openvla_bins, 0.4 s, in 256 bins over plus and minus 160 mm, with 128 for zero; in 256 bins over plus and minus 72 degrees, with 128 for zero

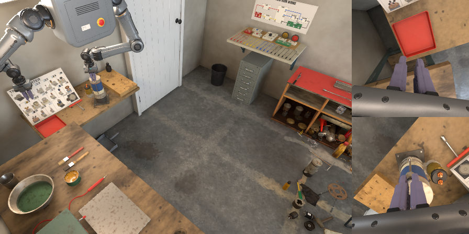R -641 -298 1676, -2 71 70, -96 17 -20, 9. L -981 -132 1439, -1 70 71, 94 -23 24, 18. Base. Camera 1266, 1 -70 -72

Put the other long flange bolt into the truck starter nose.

128 132 133 128 129 127 0 128 128 128 128 128 128 48 128 128 128
